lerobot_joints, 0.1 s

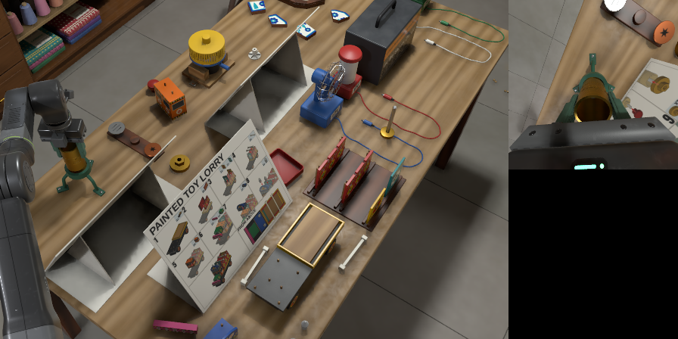R joints -31 66 36 0 77 -163, 705 319 142, 0 0 -100, 25 -97 0, 54. Torso joints 494. Base. Camera -80 -440 1379, 57 17 -80, 29 -96 0
{"j1.pos": -31.4, "j2.pos": 66.2, "j3.pos": 36.2, "j4.pos": 0.2, "j5.pos": 77.5, "j6.pos": -163.3, "grip.pos": 49, "t1.pos": 494.4, "forward.pos": 0.0, "left.pos": 0.0, "turn_left.pos": 0.0}

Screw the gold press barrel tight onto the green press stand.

{"j1.pos": -31.4, "j2.pos": 66.4, "j3.pos": 36.6, "j4.pos": 0.2, "j5.pos": 76.9, "j6.pos": -163.3, "grip.pos": 42, "t1.pos": 494.5, "forward.pos": 0.1, "left.pos": 0.0, "turn_left.pos": 0.0}
